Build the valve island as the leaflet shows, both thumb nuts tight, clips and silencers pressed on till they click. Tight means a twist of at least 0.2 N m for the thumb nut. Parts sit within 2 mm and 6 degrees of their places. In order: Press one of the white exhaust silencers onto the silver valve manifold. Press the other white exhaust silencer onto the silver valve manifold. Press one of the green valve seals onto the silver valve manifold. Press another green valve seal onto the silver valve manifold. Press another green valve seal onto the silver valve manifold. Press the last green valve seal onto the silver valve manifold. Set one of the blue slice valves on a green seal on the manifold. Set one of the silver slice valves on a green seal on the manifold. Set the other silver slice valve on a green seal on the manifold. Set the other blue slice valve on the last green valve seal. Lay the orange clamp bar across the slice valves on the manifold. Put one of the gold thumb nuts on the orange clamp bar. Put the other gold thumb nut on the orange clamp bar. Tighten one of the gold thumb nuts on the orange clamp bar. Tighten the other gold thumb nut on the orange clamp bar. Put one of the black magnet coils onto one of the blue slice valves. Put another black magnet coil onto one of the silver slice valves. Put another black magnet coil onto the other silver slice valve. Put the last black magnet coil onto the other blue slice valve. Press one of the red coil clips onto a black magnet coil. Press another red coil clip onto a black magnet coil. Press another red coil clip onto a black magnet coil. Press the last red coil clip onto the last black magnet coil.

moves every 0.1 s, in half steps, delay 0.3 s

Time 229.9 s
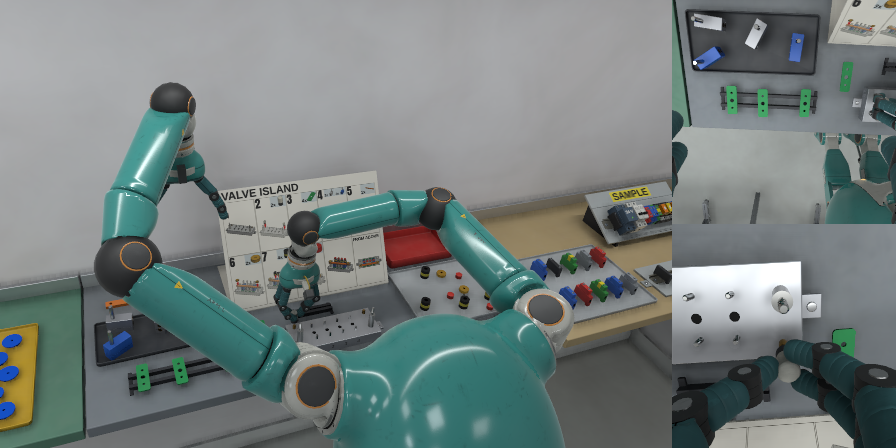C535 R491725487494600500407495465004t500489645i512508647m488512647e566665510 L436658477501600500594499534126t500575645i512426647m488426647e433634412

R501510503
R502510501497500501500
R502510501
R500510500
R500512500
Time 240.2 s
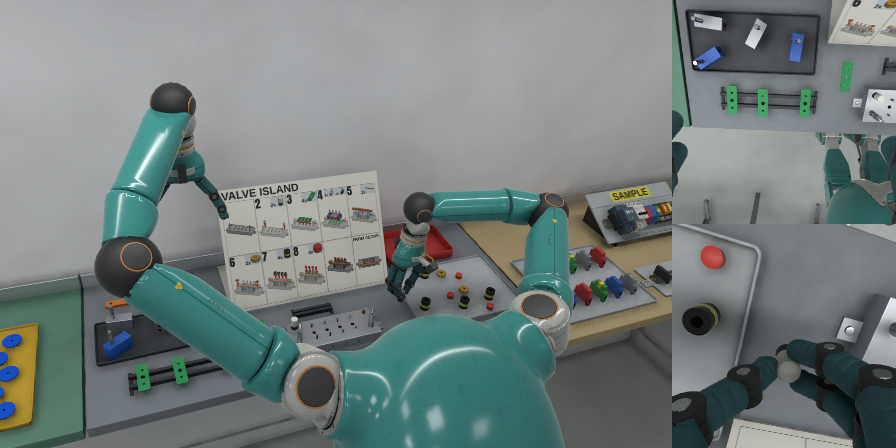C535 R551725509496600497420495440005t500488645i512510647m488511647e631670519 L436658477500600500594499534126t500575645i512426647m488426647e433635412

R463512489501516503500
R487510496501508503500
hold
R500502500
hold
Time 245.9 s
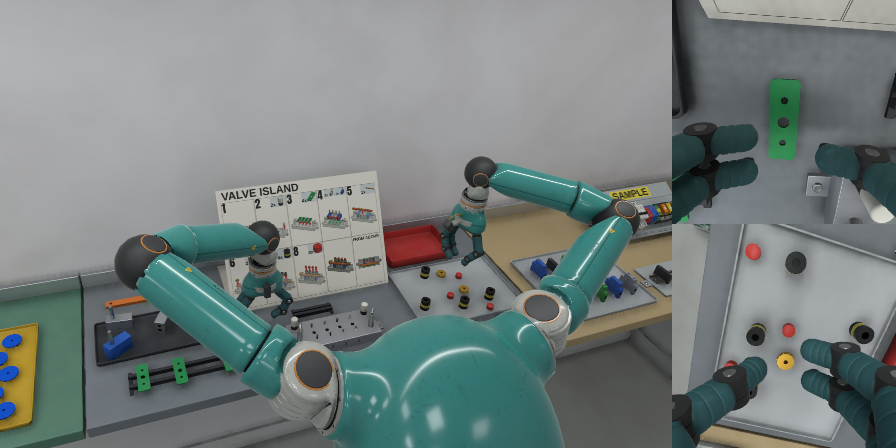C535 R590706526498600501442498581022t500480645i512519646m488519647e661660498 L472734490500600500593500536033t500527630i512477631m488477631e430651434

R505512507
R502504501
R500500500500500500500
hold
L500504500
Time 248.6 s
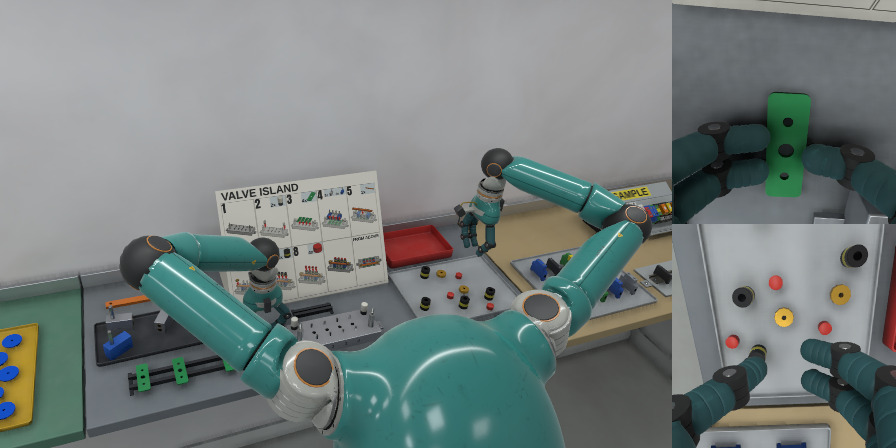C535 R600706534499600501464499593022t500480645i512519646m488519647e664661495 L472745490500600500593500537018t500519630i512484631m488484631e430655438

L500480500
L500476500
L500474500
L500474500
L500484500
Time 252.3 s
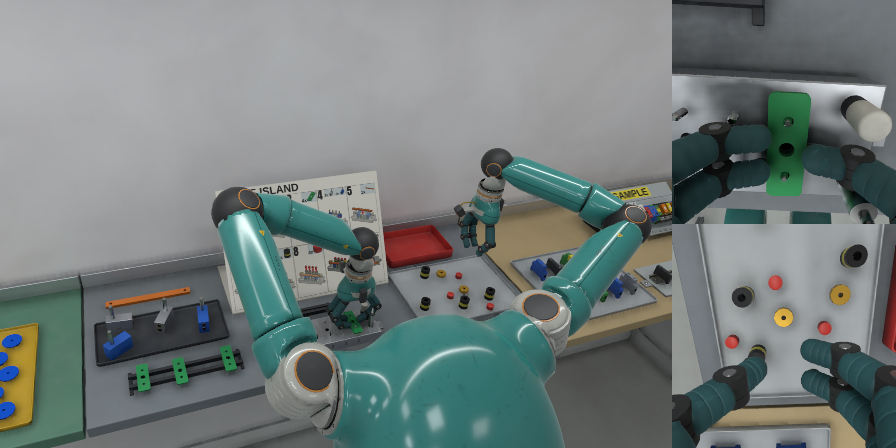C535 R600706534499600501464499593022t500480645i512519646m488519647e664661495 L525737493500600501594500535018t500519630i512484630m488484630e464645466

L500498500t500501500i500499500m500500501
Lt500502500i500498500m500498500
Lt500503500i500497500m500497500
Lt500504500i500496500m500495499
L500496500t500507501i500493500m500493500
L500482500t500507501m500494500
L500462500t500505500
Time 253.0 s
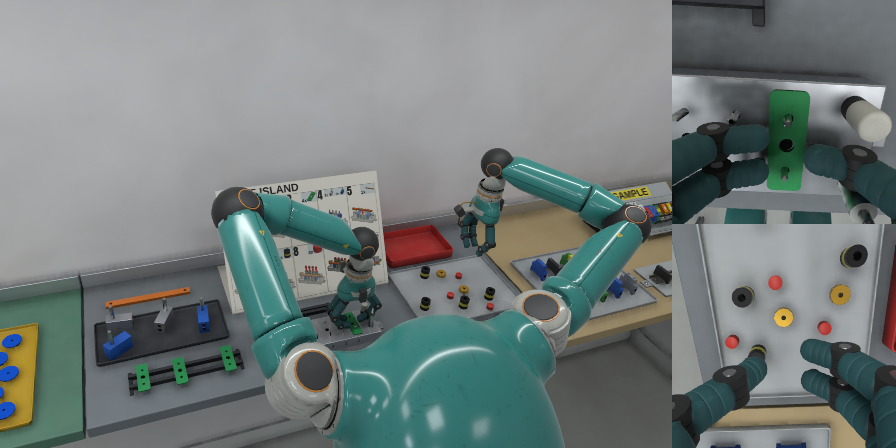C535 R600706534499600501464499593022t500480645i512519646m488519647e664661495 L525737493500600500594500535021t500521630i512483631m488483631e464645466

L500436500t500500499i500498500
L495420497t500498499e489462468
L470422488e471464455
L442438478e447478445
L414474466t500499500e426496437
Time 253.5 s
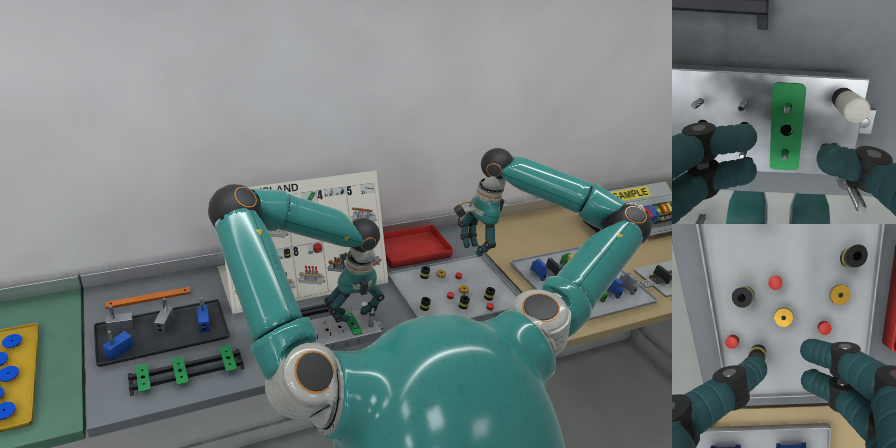C535 R600706534499600501464499593022t500480645i512519646m488519647e664661495 L525729493500600501594500535035t500528630i512476631m488476631e463642463

L395508459e415512429
L388526456e411526423
L388526456e416532416
L386526455e423536406
L386528455e432540402
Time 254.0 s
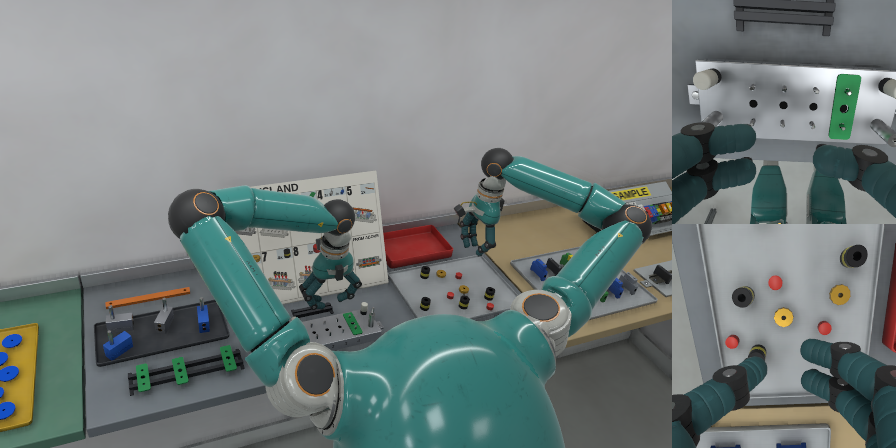C535 R600706534499600501464499593022t500480645i512519646m488519647e664661495 L507717486500600501594500535033t500526629i512476631m488476631e447638447

L385528457e441544397
L389526459e453544396
L395526459497500501500
L410522465
L438524476
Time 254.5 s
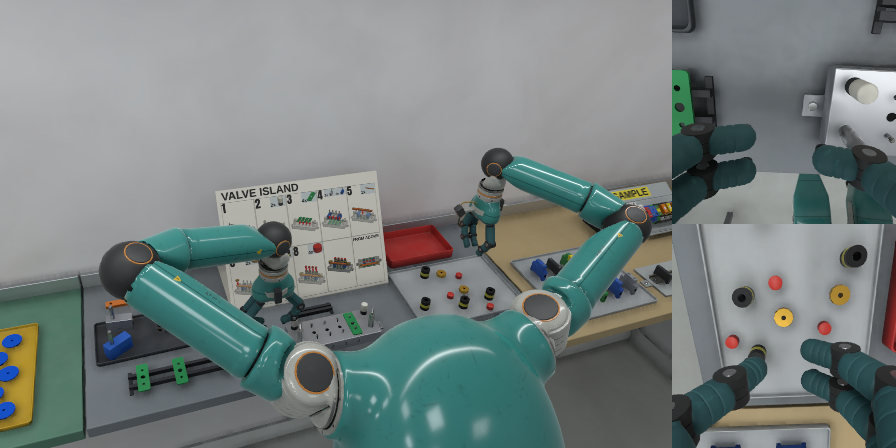C535 R600706534499600501464499593022t500480645i512519646m488519647e664661495 L476725474500600501594499535033t500526629i512476631m488476631e427648421

L469524487
L488516496
hold
hold
hold
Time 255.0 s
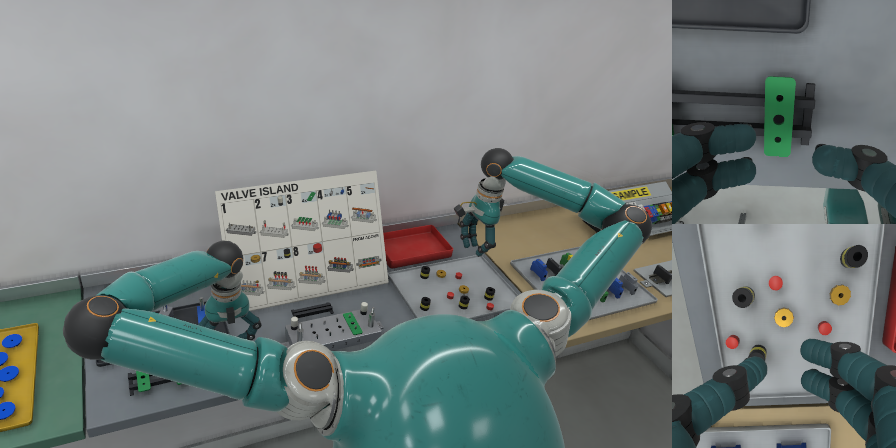C535 R600706534499600501464499593022t500480645i512519646m488519647e664661495 L456732466500600500594500535033t500526629i512476631m488476631e421657402

hold
L500512500
L500526500502500501500
L500536500
L499538502
L500532500
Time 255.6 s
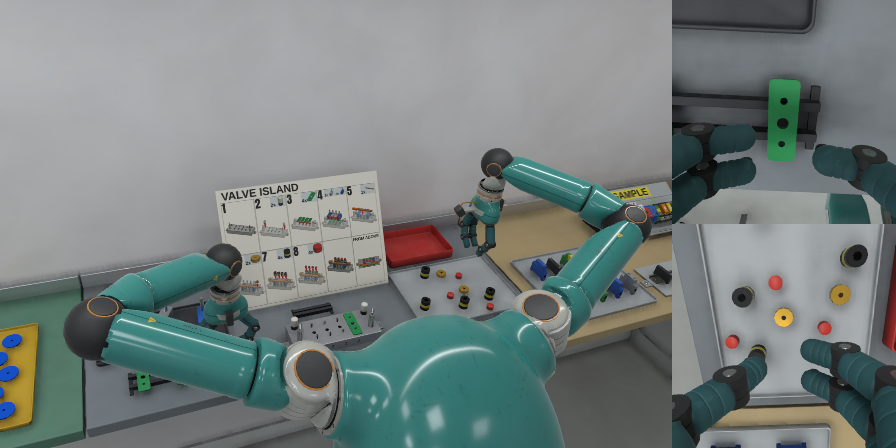C535 R600706534499600501464499593022t500480645i512519646m488519647e664661495 L456733466500600500594500535033t500526629i512476631m488476631e421658403

L500524500
hold
L500504500
hold
hold
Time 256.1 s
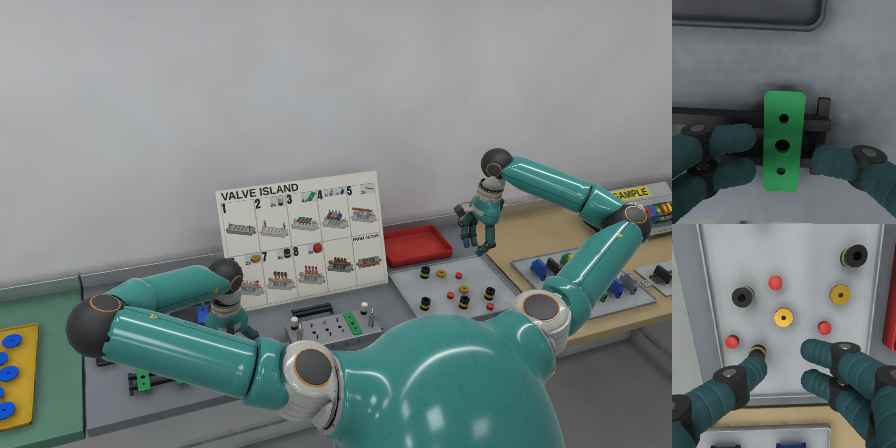C535 R600706534499600501464499593022t500480645i512519646m488519647e664661495 L456742466500600500594500535033t500526629i512476631m488476631e420659405

L498502499t500496500i500504500m500504500
Lt500495500i500505500m500505500
L500502500i500505500m500505500
Lt500497500i500505500m500505500
Lt500498500i500505500m500505500
Lt500498500i500505500m500505500
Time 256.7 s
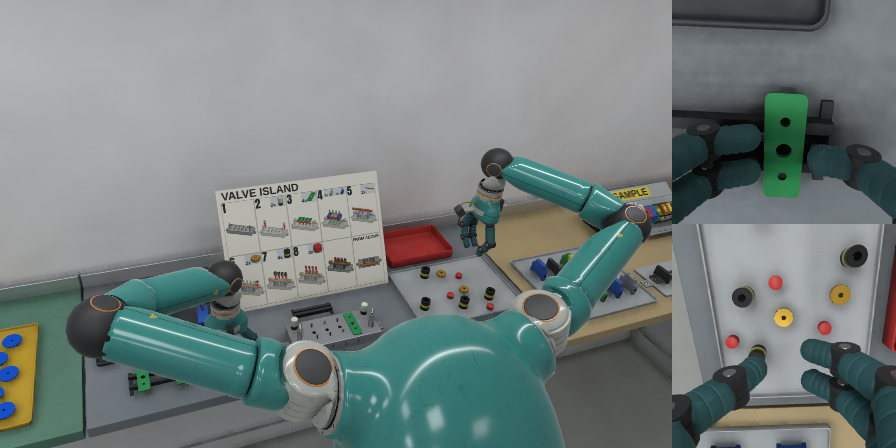C535 R600706534499600501464499593022t500480645i512519646m488519647e664661495 L456743466499600501594500535027t500523629i512478631m488479630e420659405

Lt500497500i500505500m500505500
Lt500500499i500501500m500501500
Lt500498499i500502499m500502499
Lt500498498
L500494500t500496499i500503499m500503499
L500486500
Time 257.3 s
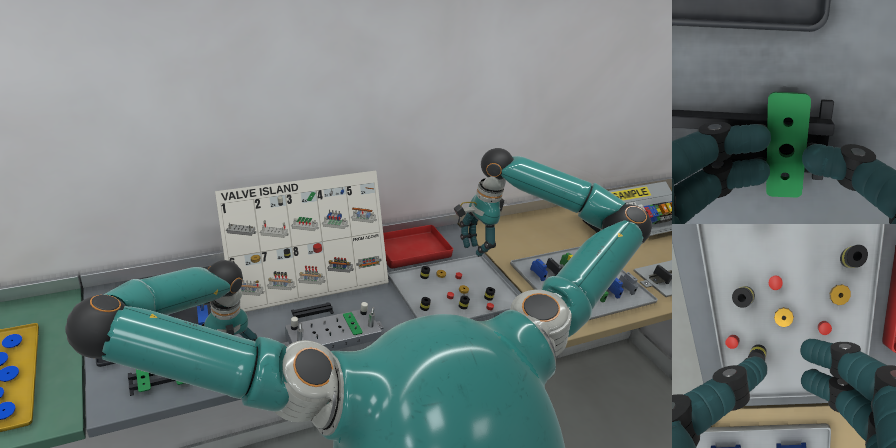C535 R600706534499600501464499593022t500480645i512519646m488519647e664661495 L456743466499600501594500535019t500520630i512484631m488484631e420659405

L502480501i500503499
L502476501
L500474500
L500476500
L500484500
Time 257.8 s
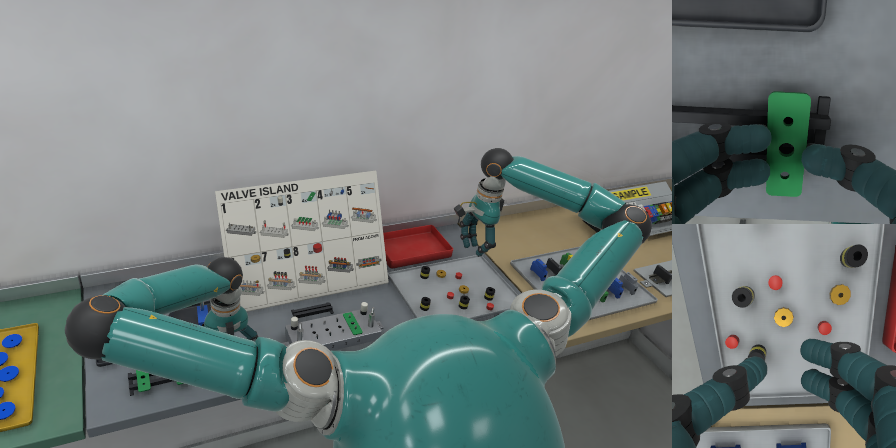C535 R600706534499600501464499593022t500480645i512519646m488519647e664661495 L456740466500600500594500535018t500519630i512484631m488484631e420659404

hold
hold
hold
L509488504
L523474512e506482519
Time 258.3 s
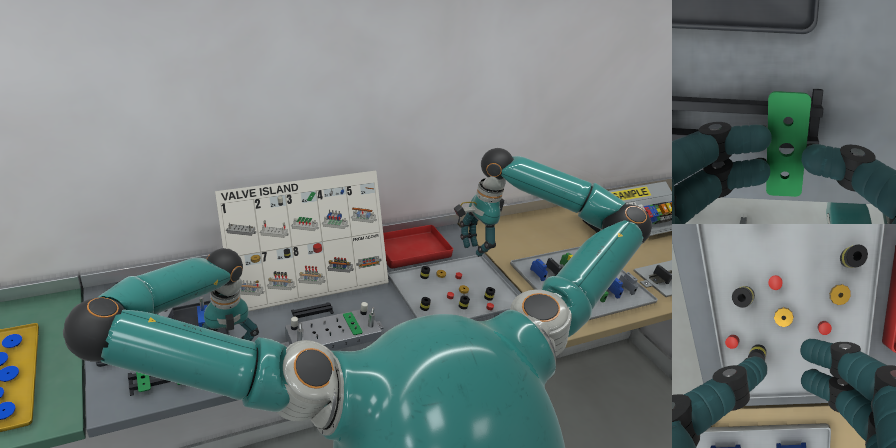C535 R600706534499600501464499593022t500480645i512519646m488519647e664661495 L456735466500600501594500535018t500519630i512484631m488484631e420658403

L550470520e514470545
L577470529
L593468537
L600466541
L605464541500500500500e552452597
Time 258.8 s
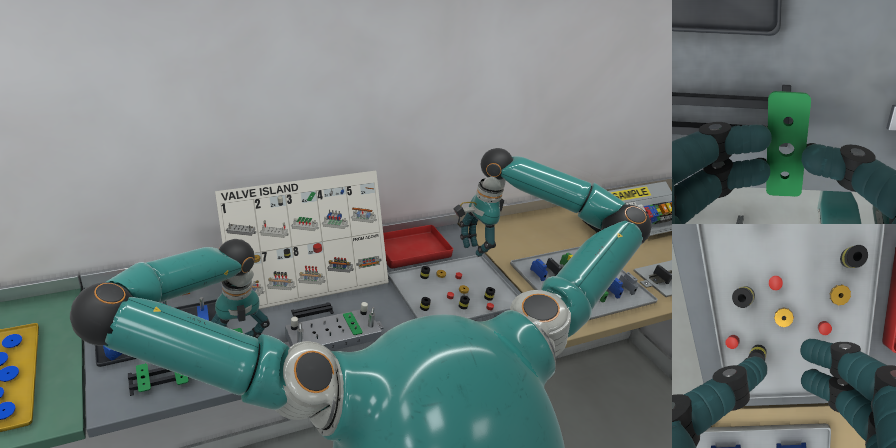C535 R600706534499600501464499593022t500480645i512519646m488519647e664661495 L464730469499600501594500535018t500519630i512484631m488484631e422655408

L607464541e563450594
L605464541e570458588
L603466540e574466581
L603472540498500499500e578472577
L598486537e578482572
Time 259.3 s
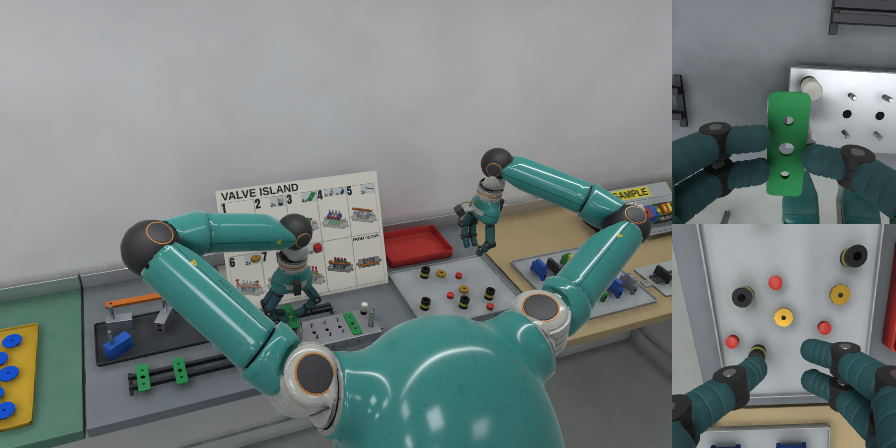C535 R600706534499600501465499593022t500480645i512519646m488519647e664661495 L491721480499600500594501535018t500519630i512484631m488484631e434643433

L575518528e560500559
L548550519e541516549
L521568508e520526537
L505566503
L500554500
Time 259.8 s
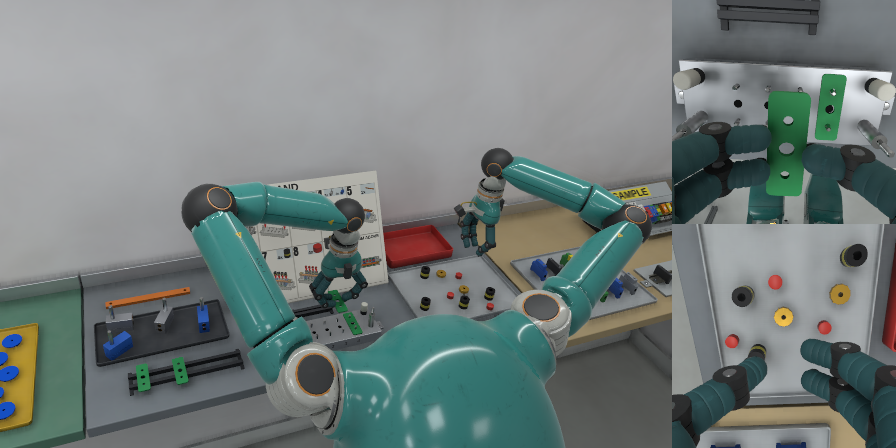C535 R600707534499600501464499593022t500480645i512519646m488519647e664661495 L516719489498600499594502535018t500519630i512484631m488484631e454637453

L500540500
L500520500
hold
L500500500
hold
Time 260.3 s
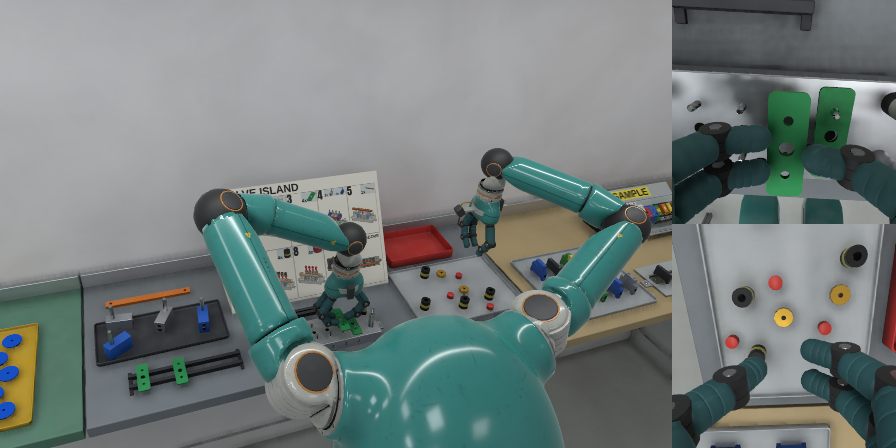C535 R600706534499600501464499593022t500480645i512519646m488519647e664661495 L517733490499600499594501535018t500519630i512484631m488484631e457643461

hold
L498504499
L498506499502500501500
L500508500
L500510500
L500512500
L500512500
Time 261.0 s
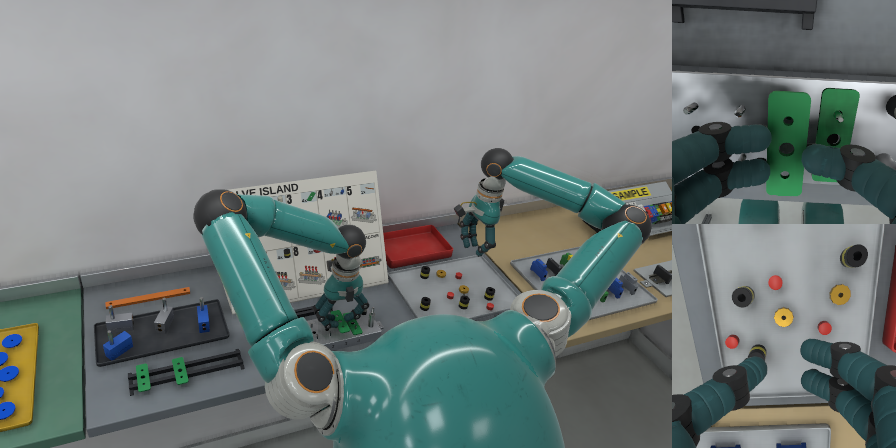C535 R600706534499600501464499593022t500480645i512519646m488519647e664661495 L517734490499600500594501535018t500519630i512484631m488484631e457644461

L500508500
hold
hold
Lt500498499
L500498500t500499500i500501500m500501500
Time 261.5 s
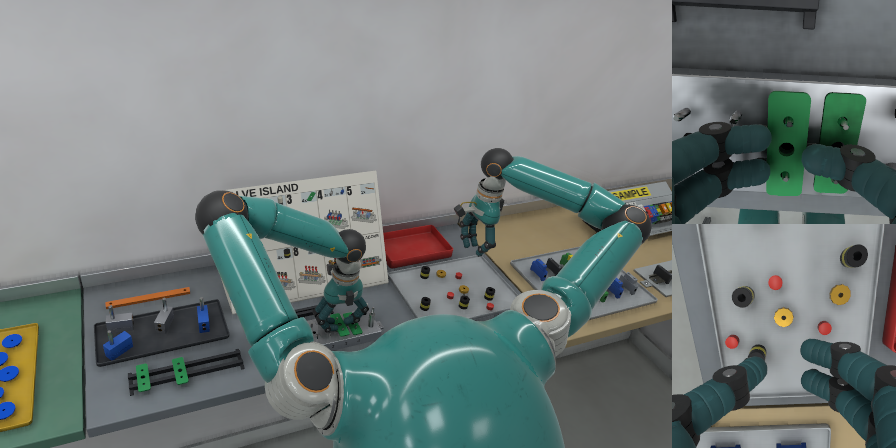C535 R600706534499600501464499593022t500480645i512519646m488519647e664661495 L517737490498600500594501535018t500519630i512484631m488484631e457645462

Lt500501500i500499500m500499500
Lt500502500i500497500m500497500
Lt500504500i500496500m500496500
L500496500t500506500i500492500m500492500
L500482500
L498464499
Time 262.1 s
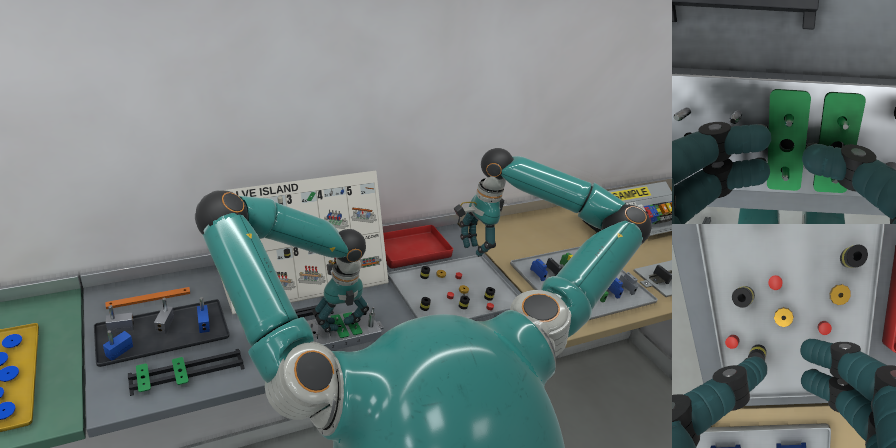C535 R600706534499600501464499593022t500480645i512519646m488519647e664661495 L517737490498600500594501535019t500520630i512484631m488484631e457645462

L488440496t500501500e486468469
L477426493500496500500
L464442487500476500500
L452468481500454500500
L438488476499436502500
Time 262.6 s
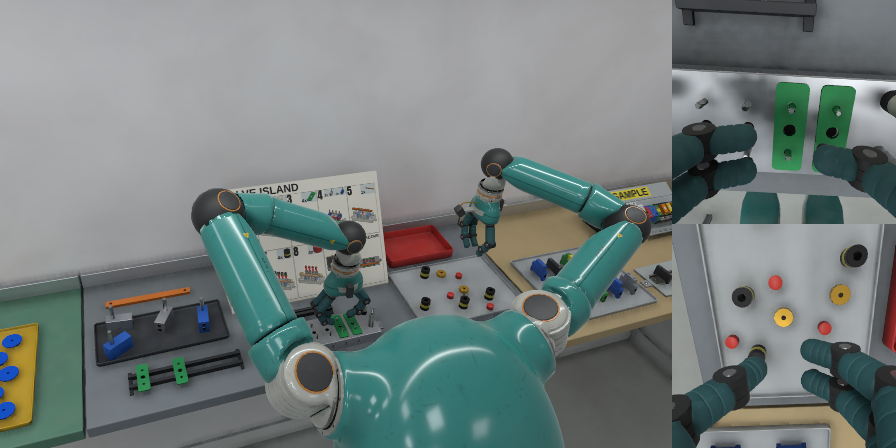C535 R600706534499600501464499593022t500480645i512519646m488519647e664661495 L516729490499600501594501535033t500526630i512476631m488476631e456641458

L427500473499426502500e455492442
L418506471500422500500e450498433
L413508468500422500500e442510427
L410508465498422499500e436532426
L410508465500422500500
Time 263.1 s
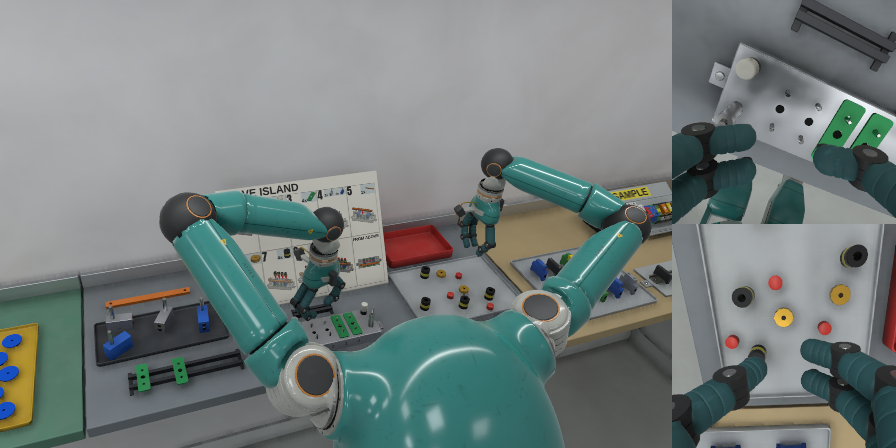C535 R600706534499600501464499593022t500480645i512519646m488519647e664661495 L504721485498600500574501567033t500526630i512476631m488476631e445637444

L409510466500422500500
L412508466499422502500e453542419
L412508466499422502500
L411508467499422502500
L409510466499422502500
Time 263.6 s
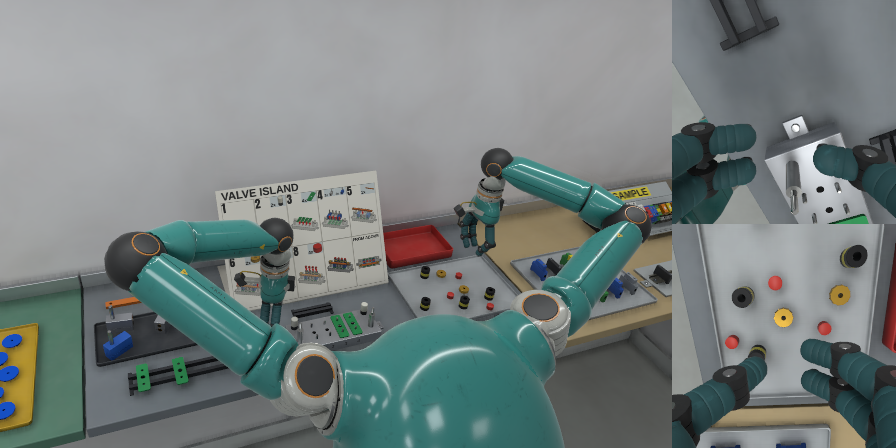C535 R600706534499600501464499593022t500480645i512519646m488519647e664661495 L480723476500600500509500600033t500526630i512476631m488476631e429644422

L409508466500422500500
L411508467502424501500
L412508466499424502500
L412508466499422502500
L409508466499422502500
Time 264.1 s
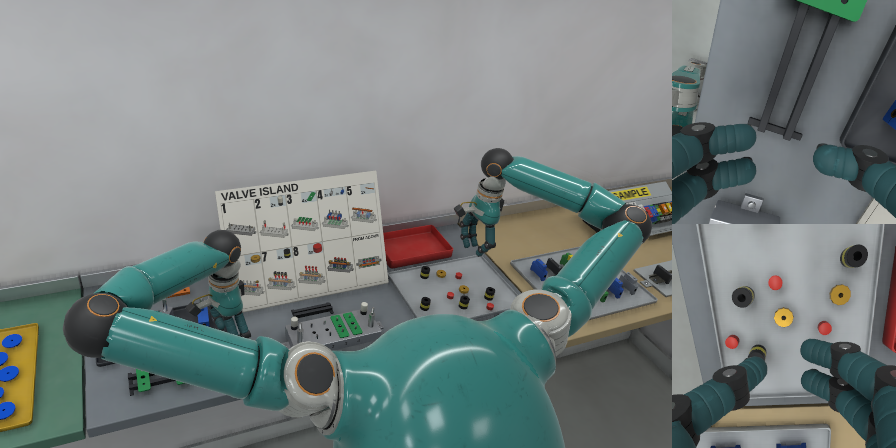C535 R600706534499600501464499593022t500480645i512519646m488519647e664661495 L453725465501600500434501575033t500526630i512476631m488476631e421656399

L409508466501422503500e504534451
L414508466501424503500
L423508471499428502500
L435508474499436502500
L457514483499460502500
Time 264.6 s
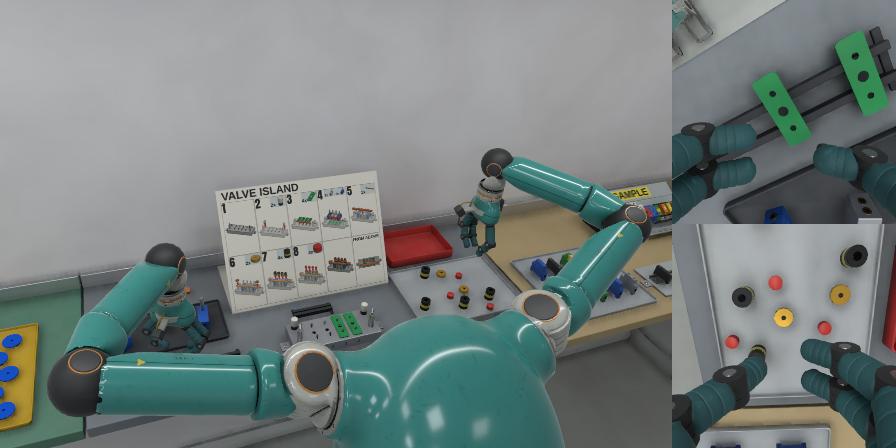C535 R600706534499600501464499593022t500480645i512519646m488519647e664661495 L429728456501600500401501511033t500526630i512476631m488476631e421666382

L478518491500484500500
L490514497
hold
hold
hold
